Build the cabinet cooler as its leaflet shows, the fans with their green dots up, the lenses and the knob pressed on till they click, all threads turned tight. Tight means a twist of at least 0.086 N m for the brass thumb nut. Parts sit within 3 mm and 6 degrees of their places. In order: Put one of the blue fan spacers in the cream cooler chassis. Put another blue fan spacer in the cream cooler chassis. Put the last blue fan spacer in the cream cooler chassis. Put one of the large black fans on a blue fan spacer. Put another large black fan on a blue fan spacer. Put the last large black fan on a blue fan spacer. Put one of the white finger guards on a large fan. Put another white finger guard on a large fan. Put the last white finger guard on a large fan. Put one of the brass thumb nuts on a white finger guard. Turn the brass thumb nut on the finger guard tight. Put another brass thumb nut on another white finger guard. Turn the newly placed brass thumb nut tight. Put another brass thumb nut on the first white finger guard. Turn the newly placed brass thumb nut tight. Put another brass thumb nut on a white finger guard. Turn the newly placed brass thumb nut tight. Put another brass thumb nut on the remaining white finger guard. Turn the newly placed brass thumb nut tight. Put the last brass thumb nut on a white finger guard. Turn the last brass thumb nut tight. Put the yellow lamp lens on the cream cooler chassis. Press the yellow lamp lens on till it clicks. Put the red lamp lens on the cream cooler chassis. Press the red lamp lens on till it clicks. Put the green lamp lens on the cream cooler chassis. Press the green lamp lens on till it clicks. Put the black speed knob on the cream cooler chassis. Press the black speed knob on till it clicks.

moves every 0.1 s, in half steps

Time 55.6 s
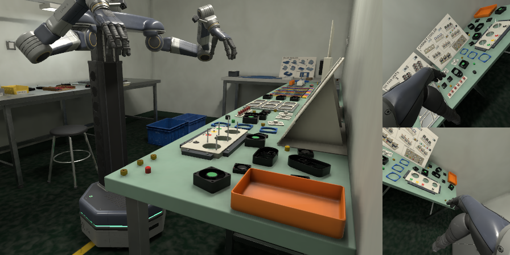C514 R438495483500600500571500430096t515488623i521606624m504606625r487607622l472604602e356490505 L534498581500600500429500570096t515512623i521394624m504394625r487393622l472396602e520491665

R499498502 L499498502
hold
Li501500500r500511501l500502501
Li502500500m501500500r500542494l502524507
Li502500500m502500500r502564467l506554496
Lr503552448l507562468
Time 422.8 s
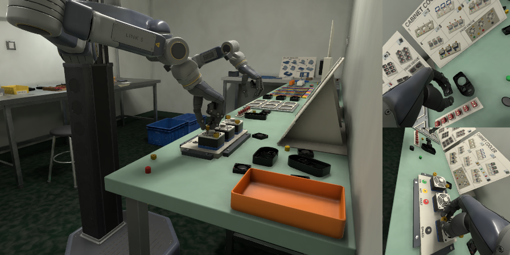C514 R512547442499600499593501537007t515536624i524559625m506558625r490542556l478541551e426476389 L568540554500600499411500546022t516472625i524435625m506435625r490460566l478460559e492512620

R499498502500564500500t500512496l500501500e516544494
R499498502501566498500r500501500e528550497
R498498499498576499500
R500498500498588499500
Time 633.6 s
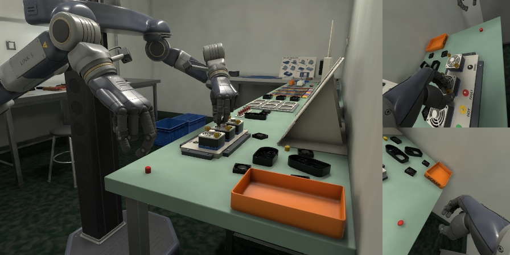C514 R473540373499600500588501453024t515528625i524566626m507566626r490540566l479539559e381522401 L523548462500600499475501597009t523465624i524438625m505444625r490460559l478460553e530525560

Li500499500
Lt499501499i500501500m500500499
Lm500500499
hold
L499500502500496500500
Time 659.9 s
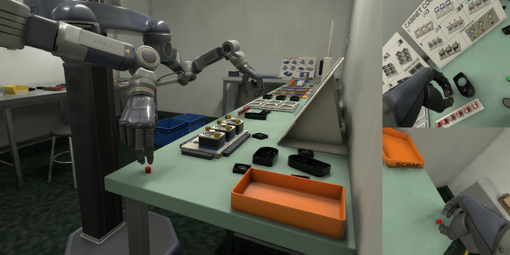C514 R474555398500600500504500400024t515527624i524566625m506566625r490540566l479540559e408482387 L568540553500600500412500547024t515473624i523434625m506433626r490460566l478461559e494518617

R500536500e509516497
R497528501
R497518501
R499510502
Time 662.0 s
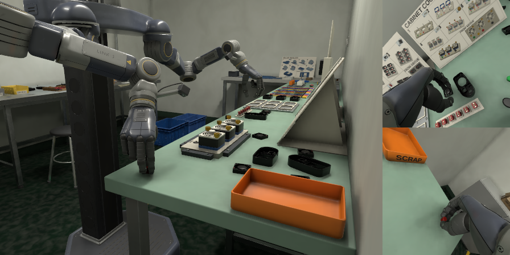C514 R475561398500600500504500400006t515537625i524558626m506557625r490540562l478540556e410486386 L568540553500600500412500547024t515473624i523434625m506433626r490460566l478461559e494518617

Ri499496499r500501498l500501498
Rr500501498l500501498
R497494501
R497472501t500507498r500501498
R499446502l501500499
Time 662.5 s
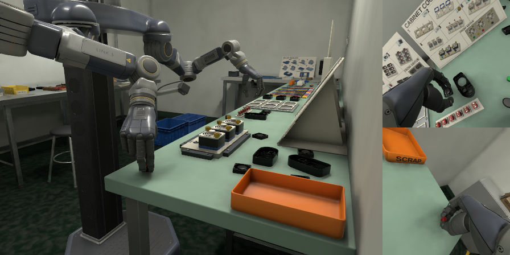C514 R474558398500600500504500400006t515537625i523558626m506557625r490541560l478541554e409484387 L568540553500600500412500547024t515473624i523434625m506433626r490460566l478461559e494518617

R505426511500502500500e504460505
R513422523500504500500e525460505
R528436548502504501500t500508498e555486501
R539454570502504501500i500496498r500501499l500500499e590500503
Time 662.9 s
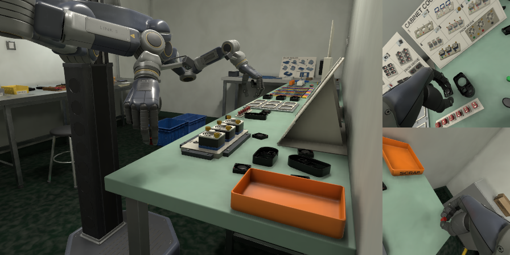C514 R478543403500600500501500400006t515537625i523558626m506557625r490541559l479541554e414478387 L568540554500600500412500547024t515473624i523434625m506433626r490460566l478461559e494518617

R548476583500506500500e615488513
R552490591500506500500r500501499e627464530
R552496594500506500500e626456547
R552496594500504500500e617450563
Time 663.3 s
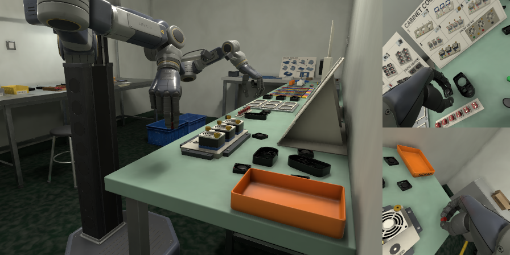C514 R489540423500600500497500400005t515537625i524558625m506557625r490542558l478541553e441472394 L568540553500600500412500547024t515473624i523434625m506433626r490460566l478461559e494518617

R552496594500504500500e607460570
R552496594503506499500e599484572
R551498593503506499500e588486577
R551498593500504500500e580494581
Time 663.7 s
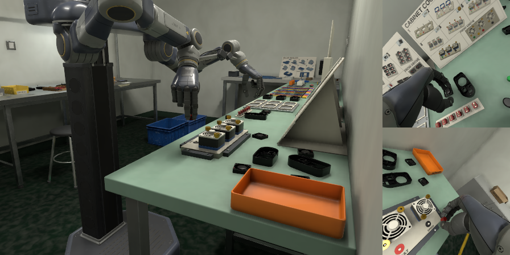C514 R501539444500600500493500400005t515537625i524558625m506557625r490542558l478541553e463465410 L568540554500600500412500547024t515473624i523434625m506433626r490460566l478461559e494518617

R551496593500504500500e572504583
R551498593500504500500e563498589
R552498591501504498500e555498593
R552496591501504498500e546500596
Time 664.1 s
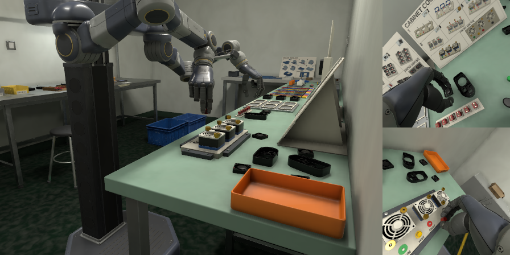C514 R512539462499600499490499401005t515537625i524558625m506557625r490542558l478541553e478465430 L568540554500600500412500547024t515473624i523434625m506433626r490460566l478461559e494518617

R552496591501506498500e538502601
R551496593e534514600
R549498591501504498500e529528600
R548500586501506498500e522534599
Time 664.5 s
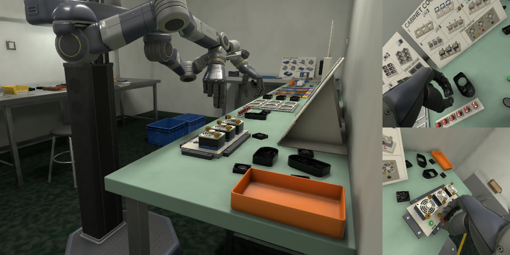C514 R525538485500600500485500401005t515537625i524558625m506557625r490542558l478541553e485468453 L568540554500600500412500547024t515473624i523434625m506433626r490460566l478461559e494518617

R537506566e513530581
R522510542501502498500
R510508517
R501502503
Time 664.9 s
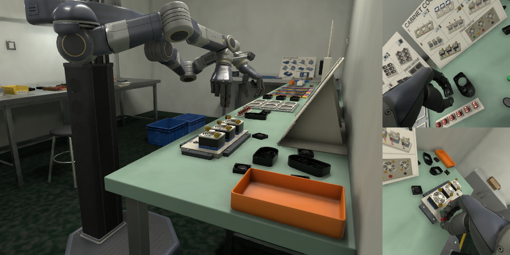C514 R532540496499600500483500401005t515537625i524558625m506557625r490542558l478541553e487474466 L568540554500600500412500547024t515473624i523434625m506433626r490460566l478461559e494518617

hold
hold
R498498499
hold
B500496500
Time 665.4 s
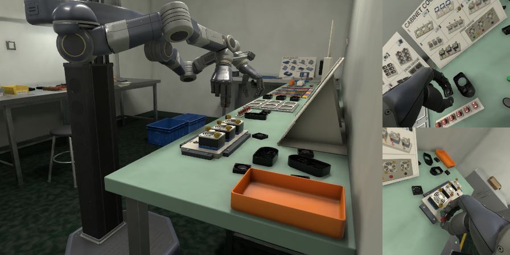C514 R532540496500600500483500401005t515537625i524558625m506557625r490542558l478541553e487474466 L568540554500600500412500547024t515473624i523434625m506433626r490460566l478461559e494518617

B500485500
B499470500
B499457500
B499448500
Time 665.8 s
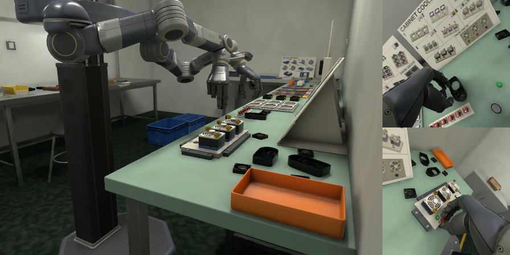C514 R526540486500600500483500401005t515537625i524558625m506557625r490542558l478541553e482473454 L563540544500600500412500547024t515473624i523434625m506433626r490460566l478461559e488518607

L495496497500500500500 B499445500
B499448500
L501502506 B499455500
B499466500
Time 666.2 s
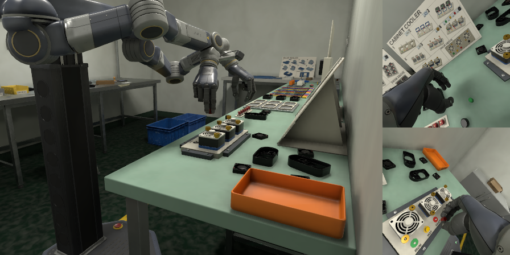C514 R515540465500600501483501401005t515537625i524558625m506557625r490542558l478541553e470474435 L551540523500600500412500547024t515473624i523434625m506433626r490460566l478461559e477518587

B500481500
hold
hold
hold
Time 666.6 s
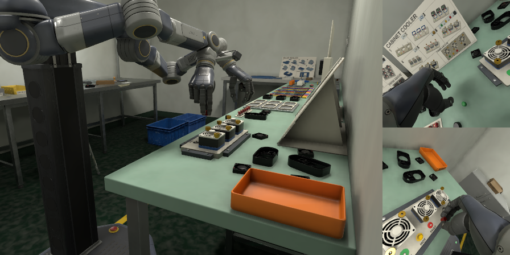C514 R513540461500600500483500401005t515537625i524558625m506557625r490542558l478541553e468474431 L549540519500600500412500547024t515473624i523434625m506433626r490460566l478461559e475518582

hold
hold
hold
hold
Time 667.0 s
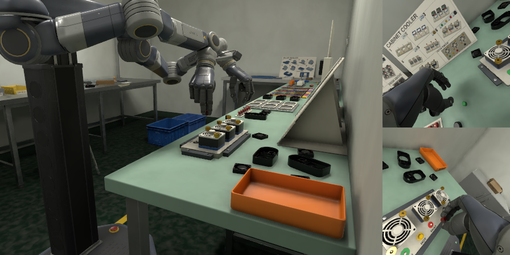C514 R513540461500600500483500401005t515537625i524558625m506557625r490542558l478541553e468473431 L549540519500600500412500547024t515473624i523434625m506433626r490460566l478461559e475518582

hold
hold
hold
R505504503500504500500
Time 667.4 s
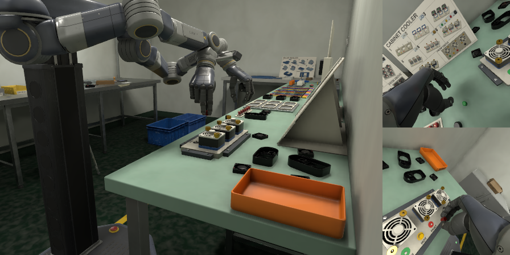C514 R513540462500600500483500401005t515537625i524558625m506557625r490542558l478541553e468474431 L549540519500600500412500547024t515473624i523434625m506433626r490460566l478461559e475518582

R512510508500508500500
R507524507500512500500
R499536502500514500500
R496546499498516499500
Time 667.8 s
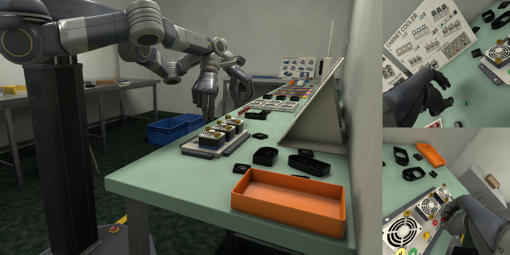C514 R515545463500600500475500403005t515537625i524558625m506557625r490542558l478541553e469479435 L549540519500600500412500547024t515473624i523434625m506433626r490460566l478461559e475518582

R497548498499516497500
R498536499501512498500
R497518501500506500500
R496508499500502500500
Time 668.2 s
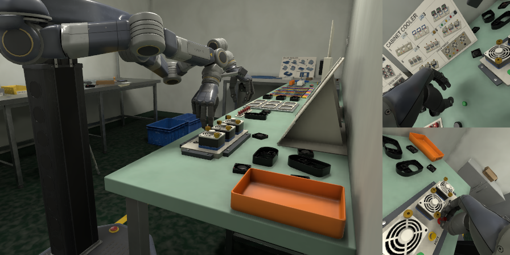C514 R515553463500600500466500406005t515537625i524558625m506557625r490542558l478541553e469485438 L549540519500600500412500547024t515473624i523434625m506433626r490460566l478461559e475518582

hold
R498500499
hold
hold
R497498498500502500500
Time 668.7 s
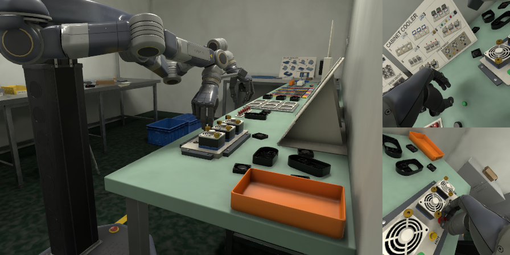C514 R515554463500600500466500406005t515537625i524558625m506557625r490542558l478541553e469485438 L549540519500600500412500547024t515473624i523434625m506433626r490460566l478461559e475518582

hold
hold
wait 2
Ri499495499r500500499
R497498498
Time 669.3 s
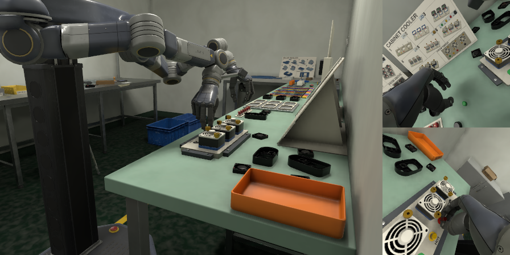C514 R515554463500600500465500406005t515537625i524558625m506557625r490542558l478541553e469485438 L549540519500600500412500547024t515473624i523434625m506433626r490460566l478461559e475518582

hold
hold
hold
R496504499t501507498i499496499
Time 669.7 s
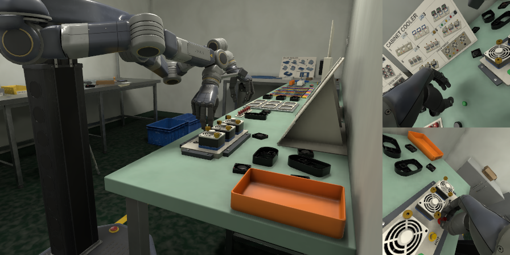C514 R515554463500600500465500406005t514537625i524557625m506557625r490542557l478541553e469485437 L549540519500600500412500547024t515473624i523434625m506433626r490460566l478461559e475518582

R496510499t501506498i499497499r500500501
R497512498l500500501
R497510498r500500502
Rm501497499
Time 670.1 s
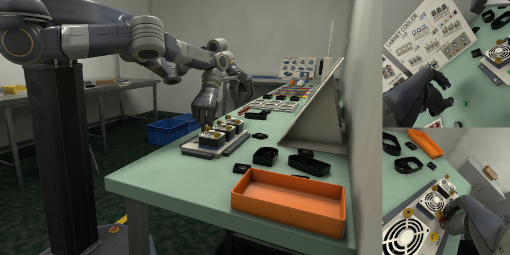C514 R514556462500600500465500406006t515536625i524557625m506557625r490542559l478541553e470487437 L549540519500600500412500547024t515473624i523434625m506433626r490460566l478461559e475518582

hold
hold
Rt500503499i499498499m500498499
Rt500501500i500499500m499500500
